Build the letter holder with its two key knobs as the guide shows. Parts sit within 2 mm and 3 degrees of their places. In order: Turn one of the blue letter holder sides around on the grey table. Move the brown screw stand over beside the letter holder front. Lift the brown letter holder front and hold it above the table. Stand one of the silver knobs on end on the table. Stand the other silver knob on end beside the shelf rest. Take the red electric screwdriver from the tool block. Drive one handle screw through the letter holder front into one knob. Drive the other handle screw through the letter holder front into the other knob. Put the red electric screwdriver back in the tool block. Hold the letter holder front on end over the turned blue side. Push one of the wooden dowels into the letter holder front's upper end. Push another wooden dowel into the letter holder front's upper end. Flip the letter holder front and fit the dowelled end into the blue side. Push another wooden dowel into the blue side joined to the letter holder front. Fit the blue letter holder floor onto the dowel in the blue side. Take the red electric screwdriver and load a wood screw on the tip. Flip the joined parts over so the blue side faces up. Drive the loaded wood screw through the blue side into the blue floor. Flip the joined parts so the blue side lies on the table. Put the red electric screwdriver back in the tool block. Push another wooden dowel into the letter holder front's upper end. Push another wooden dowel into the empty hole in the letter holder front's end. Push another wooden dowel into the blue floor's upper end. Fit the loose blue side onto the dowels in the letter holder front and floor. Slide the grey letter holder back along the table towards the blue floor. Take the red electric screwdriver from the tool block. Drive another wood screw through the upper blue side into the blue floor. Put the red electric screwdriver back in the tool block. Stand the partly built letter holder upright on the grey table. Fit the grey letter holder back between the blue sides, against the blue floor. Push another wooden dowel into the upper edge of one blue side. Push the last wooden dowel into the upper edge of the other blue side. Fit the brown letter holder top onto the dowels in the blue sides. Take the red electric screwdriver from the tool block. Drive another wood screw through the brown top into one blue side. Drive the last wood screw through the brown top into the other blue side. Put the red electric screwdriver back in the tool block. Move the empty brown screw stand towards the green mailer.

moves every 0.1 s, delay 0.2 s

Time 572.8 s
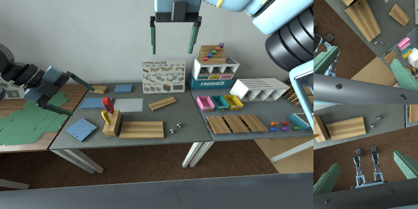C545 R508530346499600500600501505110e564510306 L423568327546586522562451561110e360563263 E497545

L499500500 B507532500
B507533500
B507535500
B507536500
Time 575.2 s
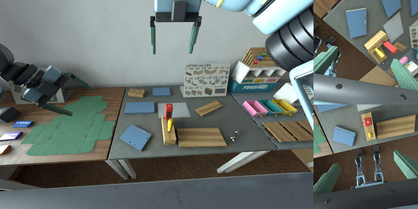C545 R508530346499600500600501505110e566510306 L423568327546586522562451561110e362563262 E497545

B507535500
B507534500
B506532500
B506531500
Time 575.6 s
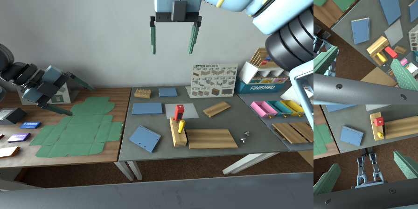C545 R508530346499600500600501505110e566510306 L423567327546586522562451561110e361563262 E497545

B506530500
B506529500
B505527500
B505526500
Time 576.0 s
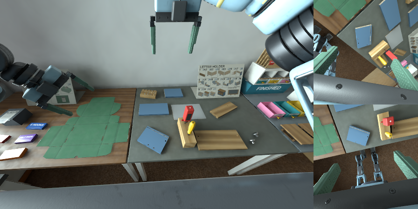C545 R508530346499600500600501505110e564510306 L423567327546586522562451561110e360563262 E497545

B505524500
B505522500
B504520500
B504519500
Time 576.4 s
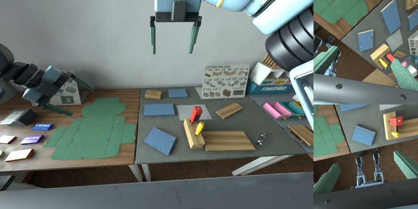C545 R508530346499600500600501505110e564510306 L423568327546586522562451561110e360563262 E497545

B503517500
B503515500
B503513500
B502512500
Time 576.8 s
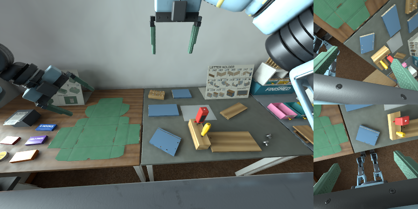C545 R508530346499600500600501505110e565510306 L423568327546586522562451561110e361563262 E497545

B502510500
B502507500
B501505500
B500504500
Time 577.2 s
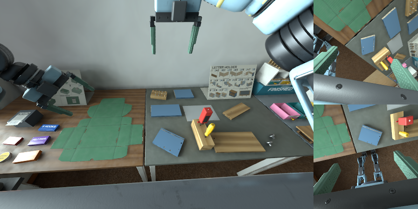C545 R508530346499600500600501505110e565510306 L423568327546586522562451561110e360563262 E497545

hold
hold
hold
hold
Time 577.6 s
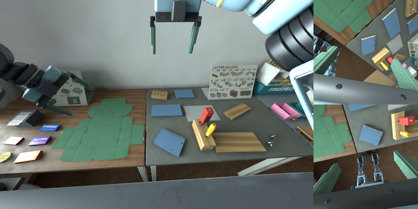C545 R508530346499600500600501505110e564510306 L423568327546586522562451561110e360563263 E497545

R501513504499509501500e506501500
R501528508499518502500e513501499
R502539511498525503500e515501499
R504543512498530503500e515504500
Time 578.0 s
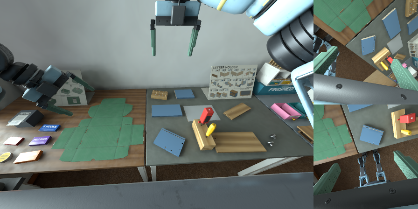C545 R508536348498600499600502491110e567510306 L423568327546586522562451561110e360563262 E497545

R504548511498532503500e516513503
R503548510498532503460
R503546508497532503460
R504546506497531503460
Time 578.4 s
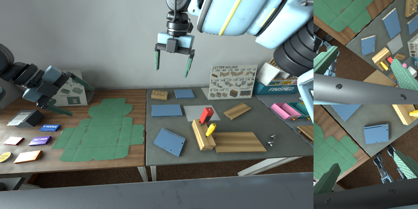C545 R510554352494600498588505453110e571513306 L423568327546586522562451561110e360563262 E497545

R505545504497531503460
R505544502497532504470
R505543500497532504500
R505542499496532503500e513514500 L502502500500501500500
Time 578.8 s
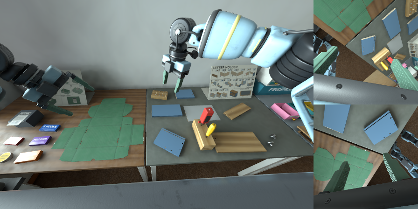C545 R511574354488599497556504417070e577522308 L423568327546586522562451561110e360563262 E497545

R505541498495532503500 L510510502500504501500
R506540496496532503500 L519520504501508501500
R507539495496531503500 L528529506502512502500
R507538494495531503500 L533534507502515502500
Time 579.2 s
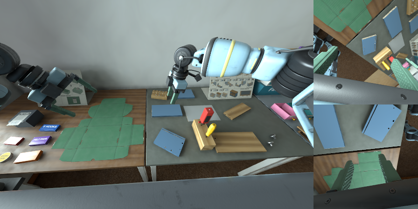C545 R514592353482598498511500401052e584529308 L426570327547586520565451559110e361564264 E497545

R507537492495532503500 L535537508502516502500
R507536491495532503500 L534537508502516503460
R508535490495532504500e513511495 L535537507502516503460
R509534489495531504500e512509495 L535536507502516502460
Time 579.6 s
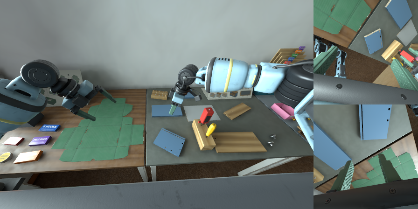C545 R517609350478597501464493407052e589536307 L440585330547587512577452541110e368571271 E497545

R510532487494531503500 L535536508502515502460
R509532486494532503500 L534537508502515503473
R509530486495532504500 L534536508502516503500
R510529485494531504500 L534537507502516502500
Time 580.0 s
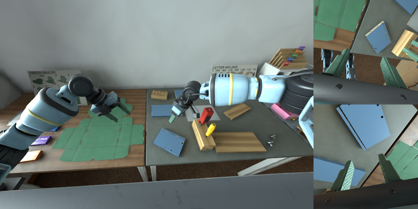C545 R520623345474596504427483434052e594541306 L455602334546589503587455520057e379579279 E497545

R511527484494531504500 L534537507502515502500
R511526482494532504500 L534537508502515502500
R511524482494532505500 L534536508502516503500
R512524482494531505500e513513491 L534536508502516503500
